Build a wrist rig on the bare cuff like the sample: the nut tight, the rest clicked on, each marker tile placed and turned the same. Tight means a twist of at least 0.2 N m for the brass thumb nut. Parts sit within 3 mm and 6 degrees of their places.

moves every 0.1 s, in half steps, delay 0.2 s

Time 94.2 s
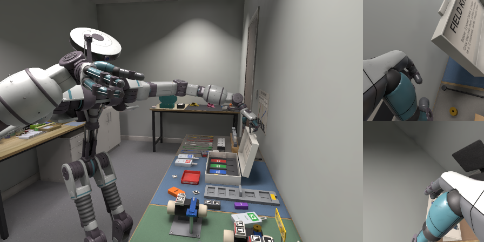C513 R466507401597518486483513402119t521486652i530630654m506630655e330556398 L625613651513599503437506577022t524471633i525412636m509446593e496535688

L506560502494480516500
L503532500498488511500
hold
hold
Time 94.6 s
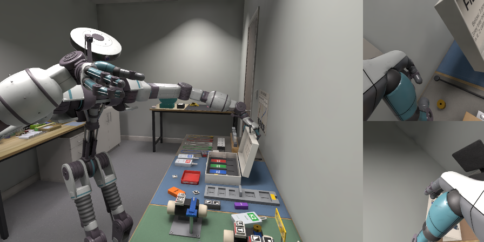C513 R466507401597518486483513402119t521486652i530630654m506630655e330556398 L626627653500600500427500568022t524471633i525412636m509446593e502540682

hold
hold
L499522501e504498496
L499546501
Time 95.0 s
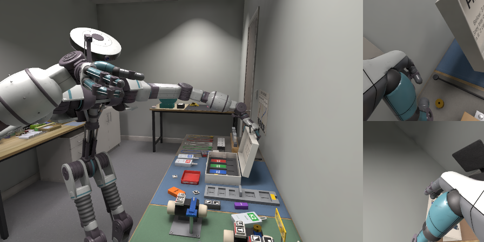C513 R466507401597518486483513402119t521486652i530630654m506630655e330556398 L626627653499600500427499568022t524471633i525412636m509446593e502540682

L500570500
L499584501501498499500
L499584501
L500572500
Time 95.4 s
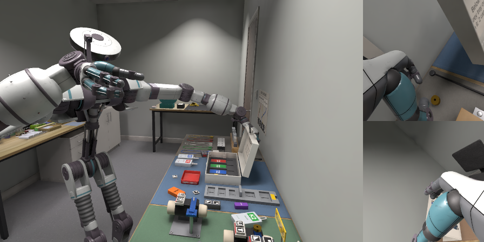C513 R466507401597518486483513402119t521486652i530630654m506630655e330556398 L626640653500600500426499568022t524471633i525412636m509446593e505543679

L500554500
L500538500
L500524500
L500516500
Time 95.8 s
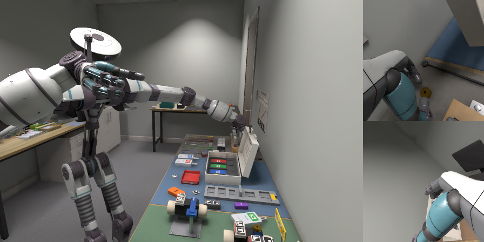C513 R466507401597518486483513402119t521486652i530630654m506630655e330556398 L626652653500600501426500567022t524471633i525412636m509446593e508549675

L500508500
hold
L500502500
Lt500498500i500502500
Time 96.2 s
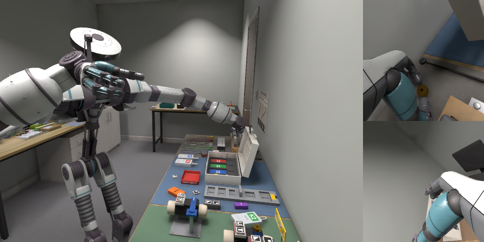C513 R466507401597518486483513402119t521486652i530630654m506630655e330556398 L626654653500600501426500567022t524471633i525412636m509446593e508550674

Lt501495500i501505500
Li501505500
Lt500497500i501505500
Li501505500
Lt499499500i500505500
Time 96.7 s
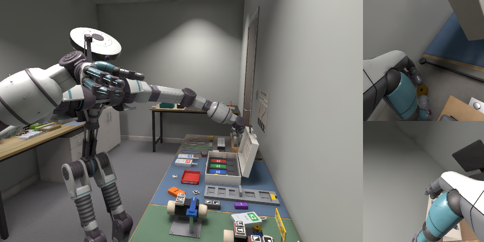C513 R466507401597518486483513402119t521486652i530630654m506630655e330556398 L626654653500600501426500567014t524466633i526418636m509446593e508550674

Lt500498500i500505500
Lt500497500i500505500
Lt500500499i500501499
Lt501498498i501503497m500500498
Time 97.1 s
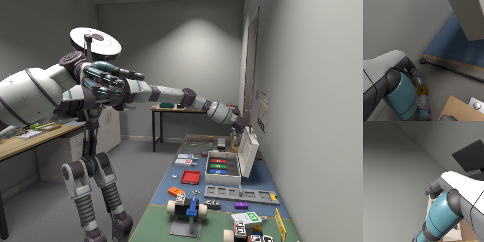C513 R466507401597518486483513402119t521486652i530630654m506630655e330556398 L626654653500600501426500567010t524465634i526423636m509446593e508550674

Lt501495498i501506497m500501496
Lt501494498
Lt500494498i501507498m500500496
L500494500t500493498m500500496
